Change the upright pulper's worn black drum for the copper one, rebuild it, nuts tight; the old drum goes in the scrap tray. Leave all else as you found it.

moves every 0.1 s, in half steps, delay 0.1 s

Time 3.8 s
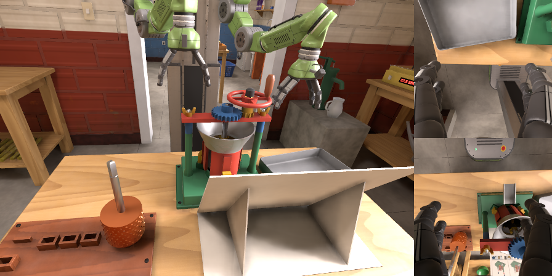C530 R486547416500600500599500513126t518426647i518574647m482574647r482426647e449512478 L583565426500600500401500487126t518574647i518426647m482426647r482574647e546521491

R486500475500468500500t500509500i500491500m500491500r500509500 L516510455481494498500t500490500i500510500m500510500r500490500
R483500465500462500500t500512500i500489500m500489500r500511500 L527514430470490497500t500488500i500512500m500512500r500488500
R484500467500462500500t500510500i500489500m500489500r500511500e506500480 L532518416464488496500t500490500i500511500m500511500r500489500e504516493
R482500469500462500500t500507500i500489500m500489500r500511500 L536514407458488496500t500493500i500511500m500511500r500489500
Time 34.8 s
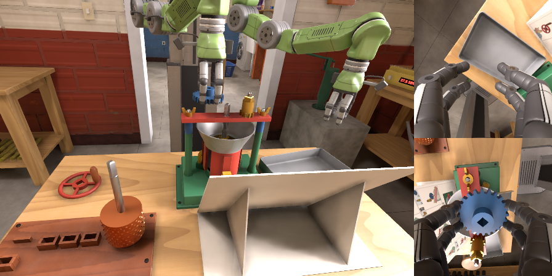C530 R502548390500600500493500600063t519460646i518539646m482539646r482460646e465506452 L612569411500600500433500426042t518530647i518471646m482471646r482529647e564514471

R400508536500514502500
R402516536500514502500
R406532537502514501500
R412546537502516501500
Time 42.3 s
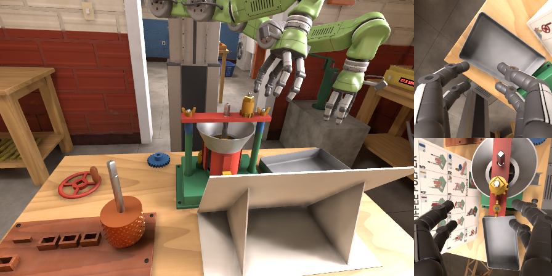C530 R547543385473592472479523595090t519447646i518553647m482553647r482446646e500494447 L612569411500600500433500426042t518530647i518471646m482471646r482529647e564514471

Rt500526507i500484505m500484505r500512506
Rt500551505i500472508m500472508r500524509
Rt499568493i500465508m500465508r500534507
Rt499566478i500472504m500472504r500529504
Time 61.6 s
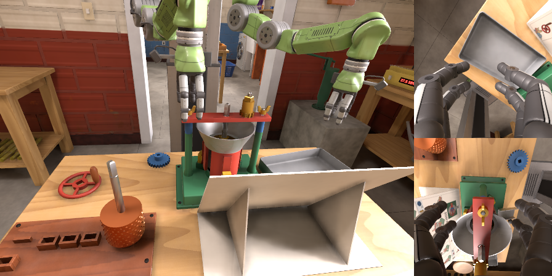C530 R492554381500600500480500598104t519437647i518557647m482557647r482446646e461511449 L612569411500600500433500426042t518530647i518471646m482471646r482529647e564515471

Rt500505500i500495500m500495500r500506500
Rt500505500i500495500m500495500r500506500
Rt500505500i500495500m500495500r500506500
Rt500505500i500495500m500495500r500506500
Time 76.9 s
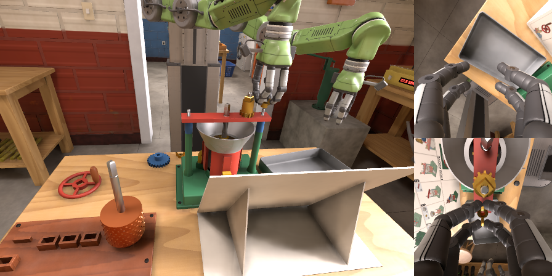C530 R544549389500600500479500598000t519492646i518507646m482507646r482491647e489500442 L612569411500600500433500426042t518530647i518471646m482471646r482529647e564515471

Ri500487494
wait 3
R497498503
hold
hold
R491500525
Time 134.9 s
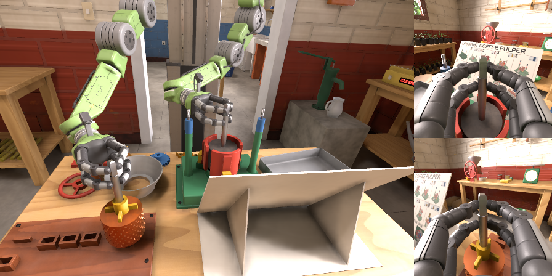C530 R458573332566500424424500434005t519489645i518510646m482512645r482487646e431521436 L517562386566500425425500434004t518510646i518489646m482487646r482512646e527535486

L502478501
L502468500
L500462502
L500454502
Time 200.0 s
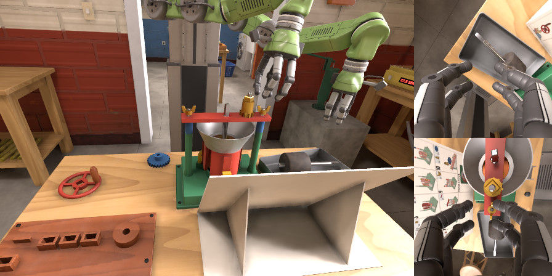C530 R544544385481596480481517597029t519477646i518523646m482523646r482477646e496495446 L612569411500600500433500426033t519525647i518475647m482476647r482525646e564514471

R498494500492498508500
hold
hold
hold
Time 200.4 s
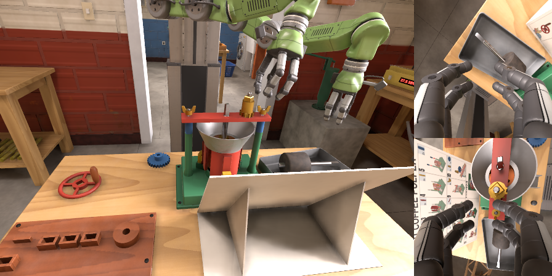C530 R544543384474592472479523595029t519477646i518523646m482523646r482477646e498494447 L612569411500600500433500426033t519525647i518475647m482476647r482525646e564514471

Rt500503501i500499501m500499502r500501501
Rt500518502i500495503m500498504r500505503
Rt500539498i500496508m500492507r500504508
Rt500553486i500489507m500488507r500511507
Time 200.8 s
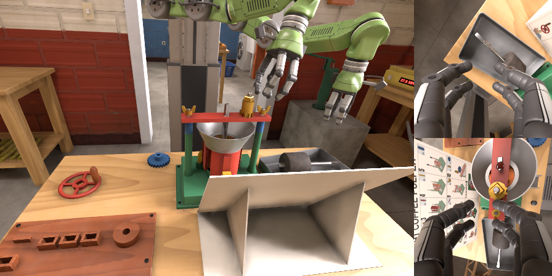C530 R544543384474592472479523595023t519483648i518522648m482523648r482478647e498494447 L612569411500600500433500426033t519525647i518475647m482476647r482525646e564514471

Rt500542484m500488505r500511505
Ri500489501m500492501r500509502
Rt500518489i500484499m500495500r500505500
Rt499509493i500490499m500497499r500504498
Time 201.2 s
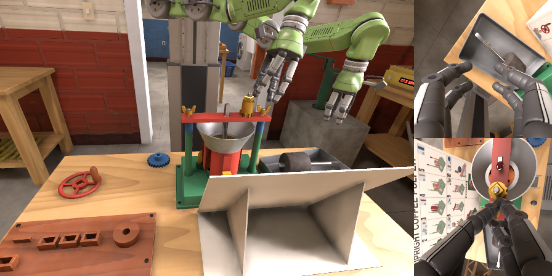C530 R544543384474592472479523595000t519521645i518530657m482512656r482487656e498494447 L612569411500600500433500426033t519525647i518475647m482476647r482525646e564514471

Rt496502497i500477490m500488490r500506491
Rt489490501i500474475m500495476r500505476
Rt485481502i500482459m500499461r500502461
Rt488484501i500488461m500506462r500497462
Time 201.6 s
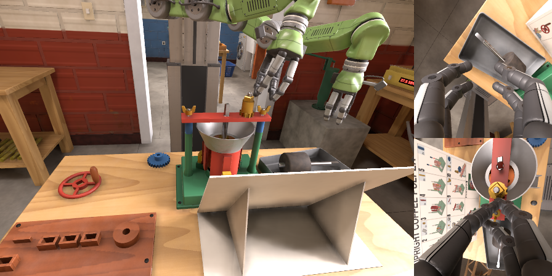C530 R544543384474592472479523595000t515518645i518525652m482505647r482493647e498494447 L612569411500600500433500426033t519525647i518475647m482476647r482525646e564514471

Rt495491499m500502476r500496478
Rt496494499i500504489m500503492r500496490
Rt497496500i500502494m500503497
Ri500500496m500503497r500499498
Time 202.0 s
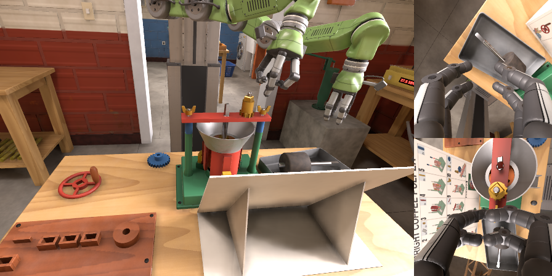C530 R544543384474592472479523595000t502501646i518512613m482508611r482490611e498494447 L612569411500600500433500426033t519525647i518475647m482476647r482525646e564514471

R497512503t499500500
R497536503t500501500m500501499
R495550503
R497548503t500501501i500499499
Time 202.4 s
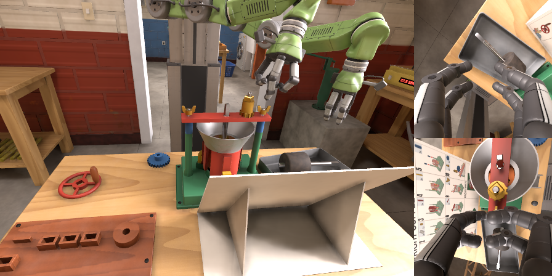C530 R544547384473592472479522595000t500499646i518512609m482511608r482489609e498496447 L612569411500600500433500426033t519525647i518475647m482476647r482525646e564514471

R491534504
R481514508
R476502520
R477498532
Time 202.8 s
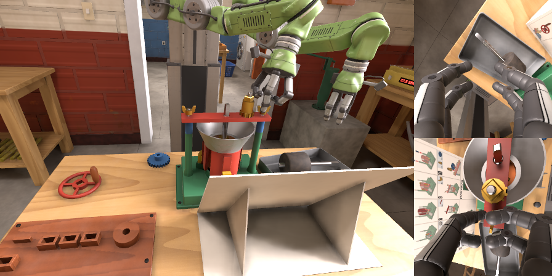C530 R542554385474592472479522595000t500500647i518511608m482511608r482489609e496501448 L612569411500600500433500426033t519525647i518475647m482476647r482525646e564514471

R493498541
R517500545
R538500532t501504498
R550500505t500505497
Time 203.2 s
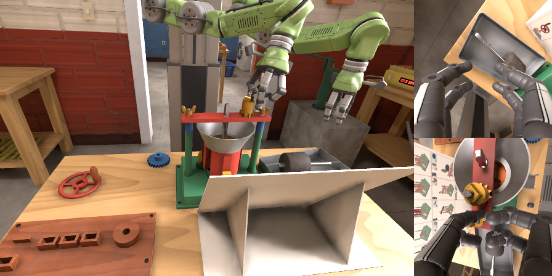C530 R541554392474592472479523595000t500497649i518511608m482511608r482489609e494504453 L612569411500600500433500426033t519525647i518475647m482476647r482525646e564514471

R541498474t499505497
R517498451
R484498450
R453500468t499496502
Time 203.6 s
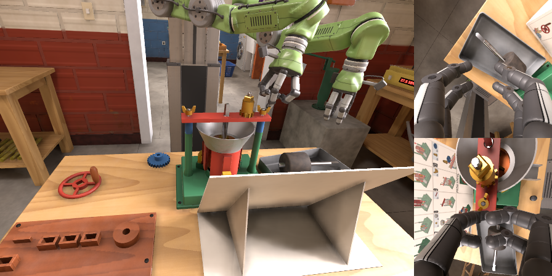C530 R549554388473592472479522595000t501506644i518511608m482511608r482489609e502498448 L612569411500600500433500426033t519525647i518475647m482476647r482525646e564514471

R442500499t499495502
R448498533t499495503
R477498553t500497501
R513500555
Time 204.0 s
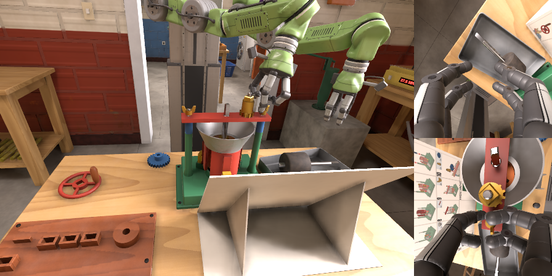C530 R540554387474593472479523595000t499498647i518511608m482511608r482489609e494504450 L612569410500600500433500426033t519525647i518475647m482476647r482525646e564514471

R541500535
R555500506t500504499
R545498475500500500500t500505498
R522498452t499502499
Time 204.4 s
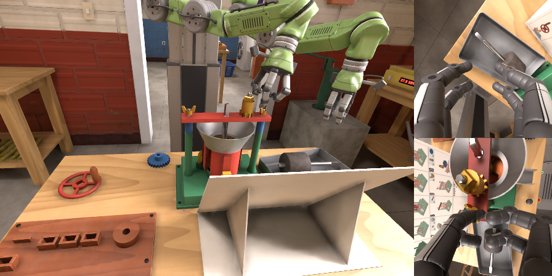C530 R546555393473592472479523595000t501498648i518511608m482511608r482489609e498502452 L612569411500600500433500426033t519525647i518475647m482476647r482525646e564514471

R486498450t499498500
R453498466
R442498497t499496501
R447498529t500496502
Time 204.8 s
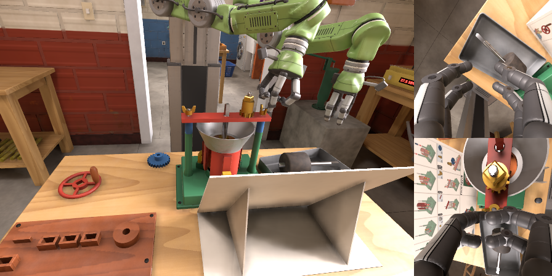C530 R546555384473592472479523595000t500502646i518511608m482511608r482489609e499500447 L613569411500600500433500426033t519525647i518475647m482476647r482525646e564514471

R475500549t500497501
R511500555
R540500538
R555498508t500504499
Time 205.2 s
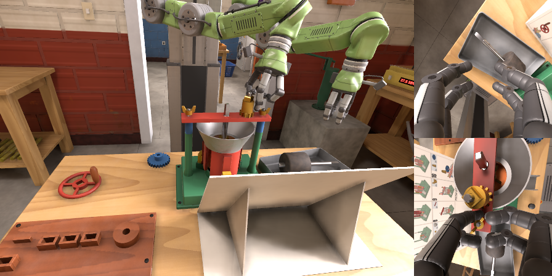C530 R540555392474592472479523595001t500494649i518511608m482511608r482489609e493506453 L611569411500600500433500426033t519525647i518475647m482476647r482525646e564514471

R548498478t499505498
R524498455t498504498
R490500449
R456500463t499498501
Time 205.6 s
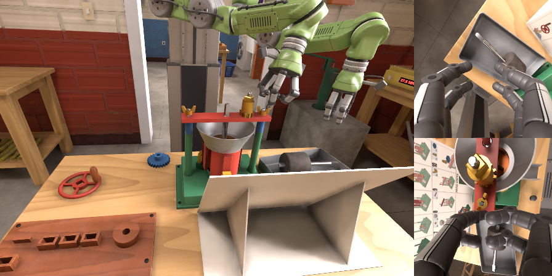C530 R549555389473592472479523595000t500503645i518511608m482511608r482489609e502499449 L612569411500600500433500426033t519525647i518475647m482476647r482525646e564514471

R443498493t500496501
R446498525
R472498548t500497501
R505500556t500499501
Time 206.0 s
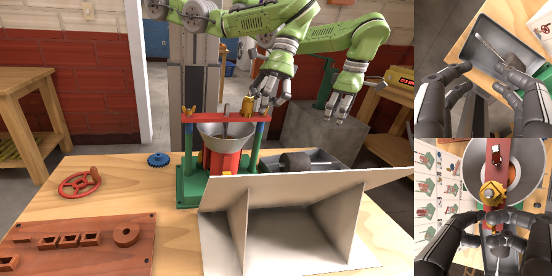C530 R541555386474592472479523595000t499498647i518511608m482511608r482489609e494504450 L612569410500600500433500426033t519525647i518475647m482476647r482525646e564514472

R536500541
R554500512t500504499
R549498480t500505497
R527498457t499504497
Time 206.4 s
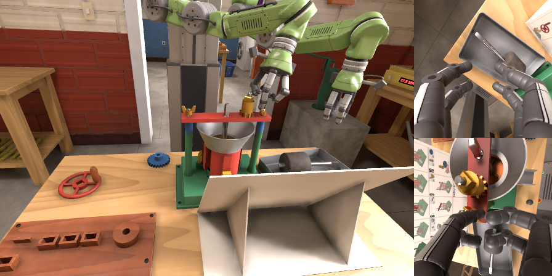C530 R545555393473592472479523595000t501498648i518511608m482511608r482489609e498503453 L612569411500600500433500426033t519525647i518475647m482476647r482525646e564514471

R492498448
R460500460
R445500486t500497501
R450498516t500497501
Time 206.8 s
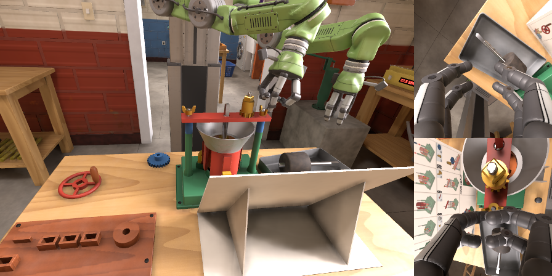C530 R547555385473592472479523595000t500504644i518511608m482511608r482489609e500500447 L613569411500600500433500426033t519525647i518475647m482476647r482525646e564514471

R467498533t500498501
R488498536
R501500531
R508502525t500504499
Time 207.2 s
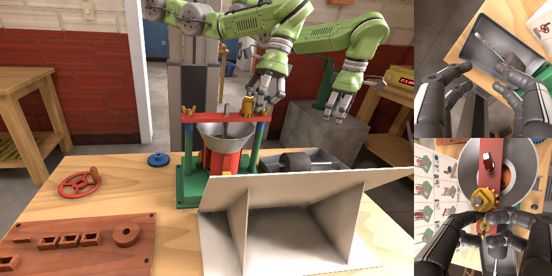C530 R539555388474592472479523595000t500496648i518511608m482511608r482489609e493506451 L612569411500600500433500426033t519525647i518475647m482476647r482525646e564514471

R509502520
R510500518t499506497
R510500514t499507497
Rt498508496
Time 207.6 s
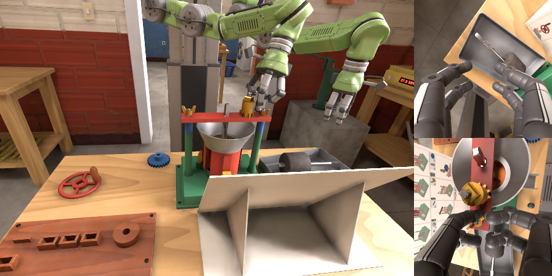C530 R541556392473592472479523595001t501495649i518511608m482511608r482489609e494506453 L612569411500600500433500426033t519525647i518475647m482476647r482525646e564514471

Rt498509496
Rt497509496
Rt498510495
R506498509
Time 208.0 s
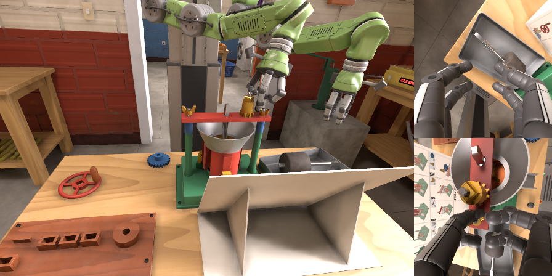C530 R541556392473592472479523595000t501496649i518511608m482511608r482489609e494506453 L612569411500600500433500426033t519525647i518475647m482476647r482525646e564514471

R511498512t497511494
Rt497509494
R509498512t497506496
Rt496506495
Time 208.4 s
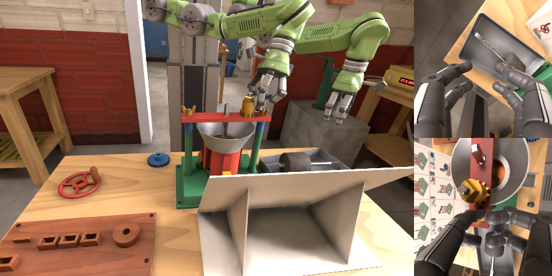C530 R542556392473592471479523595000t501498648i518511608m482511608r482489609e495506453 L612569410500600500433500426033t519525647i518475647m482476647r482525646e564514471

Rt496503497
Rt496504496
R504494507t495504496
R494490499t495503496
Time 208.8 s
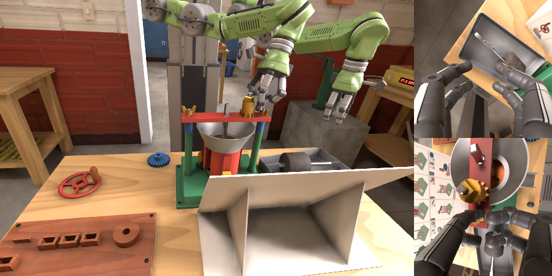C530 R542556392473592472479523595000t501496648i518511608m482511608r482489609e495506453 L612569411500600500433500426033t519525647i518475647m482476647r482525646e564514471

R491474496t495503497
R495448497t497502498
R494436499
R486436495t500499501
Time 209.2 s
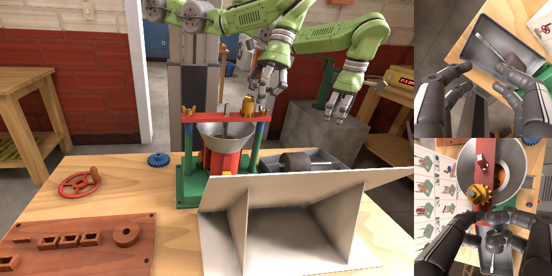C530 R541549391474592472479523595000t499499646i518511608m482511608r482489609e494504453 L612569411500600500433500425033t519525647i518475647m482476647r482525646e564514472

R474448488
R462462476t501500501
R439474469
R416484464
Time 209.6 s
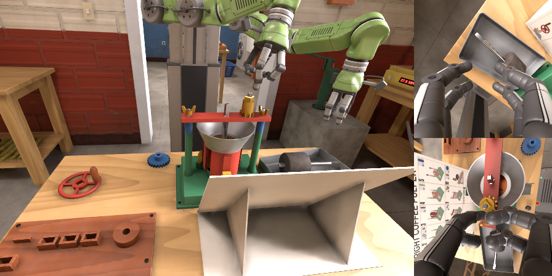C530 R535539387474592472479523595000t500499647i518511608m482511608r482489609e492499451 L612569411500600500433500426033t519525647i518475647m482476647r482525646e564514471

R400494468t500501500
R391504474
R389512481
R392514484
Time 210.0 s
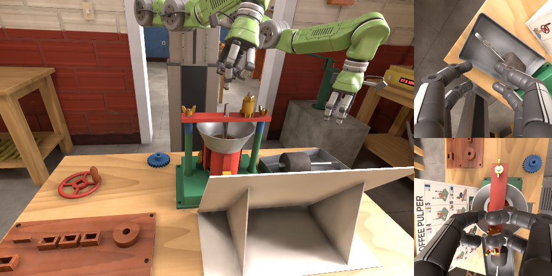C530 R513539381474592472479523595000t500500647i518511608m482511608r482489609e480503451 L612569411500600500433500426033t519525647i518475647m482476647r482525646e564514471

R402514486
R417512487
R440508491
R473502498
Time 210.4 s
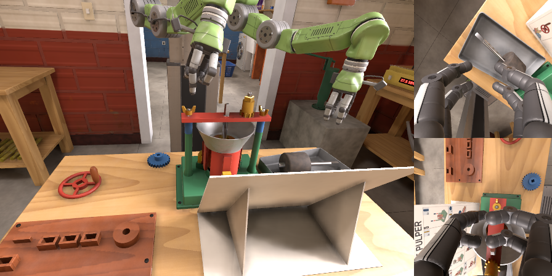C530 R494541377474592472479523595000t500500647i518511608m482511608r482489609e468508454 L612569411500600500433500426033t519525647i518475647m482476647r482525646e564514471

R492500502
hold
hold
R499514502
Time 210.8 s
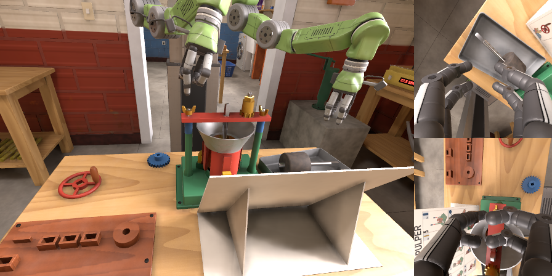C530 R492542377474592472479523595000t500500647i518511608m482511608r482489609e466509455 L612569411500600500433500426033t519525647i518475647m482476647r482525646e564514471

R498532500
R496542501
R499542502
R499538502
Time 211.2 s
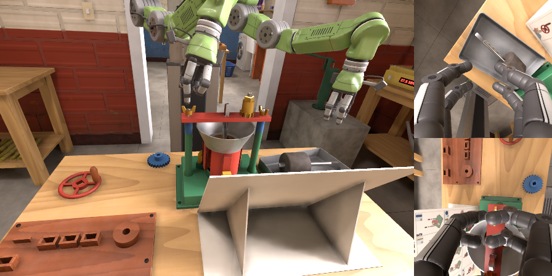C530 R492549377473592472479523595000t500500647i518511608m482511608r482489609e466512455 L612569411500600500433500426033t519525647i518475647m482476647r482525646e564514471

R497530503
R487516507
R477504514
R474498522
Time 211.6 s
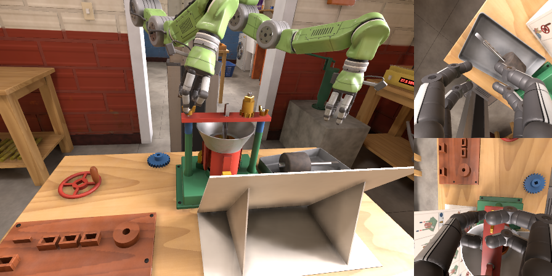C530 R491554378474592472479523595000t500500647i518511608m482511608r482489609e465516456 L612569411500600500433500426033t519525647i518475647m482476647r482525646e564514471

R482500535
R504500544
R527500543
R543500519t500504498
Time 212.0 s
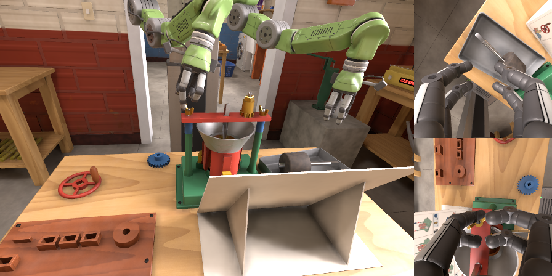C530 R489554385474592471479523595000t500497648i518511608m482511608r482489609e462518462 L612569411500600500433500426033t519525647i518475647m482476647r482525646e564514471

R549500490t500504498
R534500463t499504498
R508500449t498500499
R473500457t498496501
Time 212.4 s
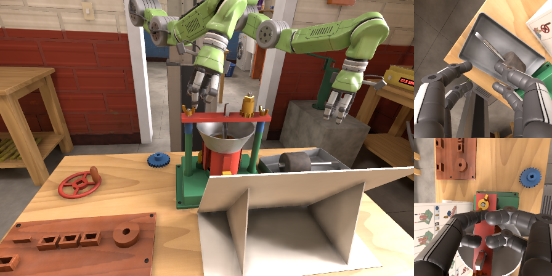C530 R497554381473592472479523595000t501506644i518511608m482511608r482489609e467516458 L612569411500600500433500426033t519525647i518475647m482476647r482525646e564514471

R448500479t499496501
R444498513t499495503
R457498543t500500501
R491500556
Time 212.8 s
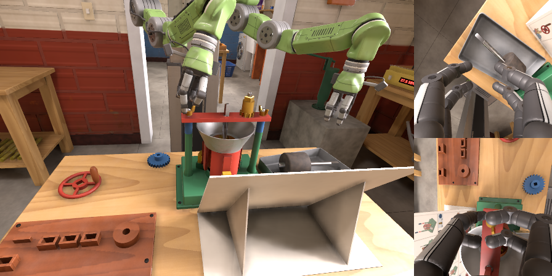C530 R489554379474592472479523595000t499498647i518511608m482511608r482489609e464517457 L612569410500600500433500426033t519525647i518475647m482476647r482525646e564514471

R526500549t501503498
R548500522t501500499
R553500490
R536500461t500499499
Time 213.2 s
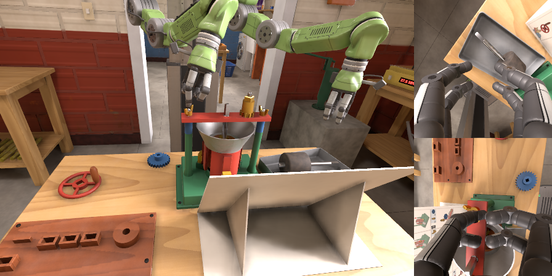C530 R494555386473592472479523595000t501501646i518511608m482511608r482489609e463518462 L612569411500600500433500426033t519525647i518475647m482476647r482525646e564514471

R508500447
R471500457
R446500480t500496502
R444498513
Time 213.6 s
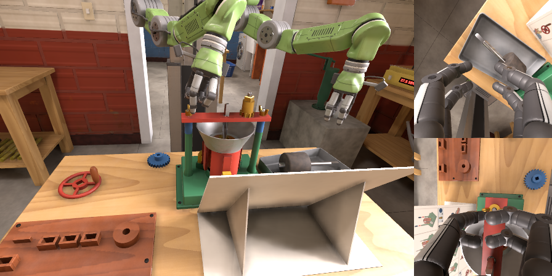C530 R494555377473592472479522595000t501501645i518511608m482511608r482489609e467516455 L612569411500600500433500426033t519525647i518475647m482476647r482525646e564514471

R458498541t500499501
R492498553t500499501
R524500550
R547500524t500502500
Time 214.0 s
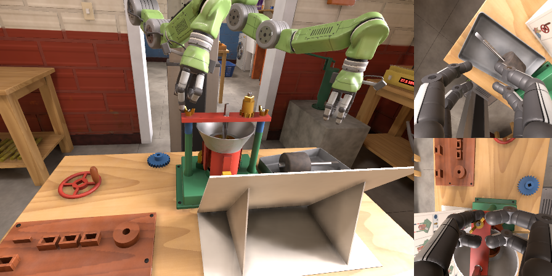C530 R489555385474592471479523595001t501495648i518511608m482511608r482489609e461518462 L612569411500600500433500426033t519525647i518475647m482476647r482525646e564514471

R554500493
R539500464t498504499
R512500448t498502499
R477500454t498499500
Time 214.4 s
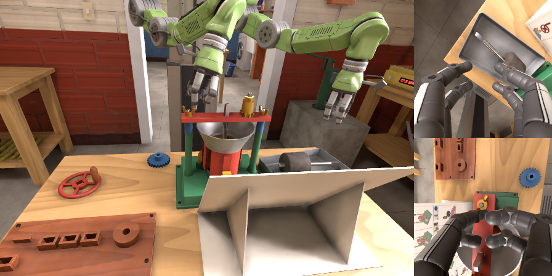C530 R497555382473592472479523595000t501503646i518511608m482511608r482489609e466517459 L612569411500600500433500426033t519525647i518475647m482476647r482525646e564514471

R451500475t499497501
R445500511
R454498540t500497501
R486498555t500499500
